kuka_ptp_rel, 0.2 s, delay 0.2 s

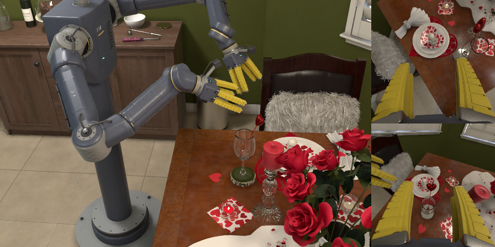R joints 59 58 -52 119 61 -65 57, 687 -281 386, 84 30 -46, 35 -94 2, 86. L joints 99 12 -104 89 -131 70 -136, 716 -72 318, 52 -22 -82, -39 -92 0, 96. Camera 779 -1506 1167, -19 79 -58, 98 20 -5

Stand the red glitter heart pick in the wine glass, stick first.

R: GRIP(85.6)
L: GRIP(96.3)
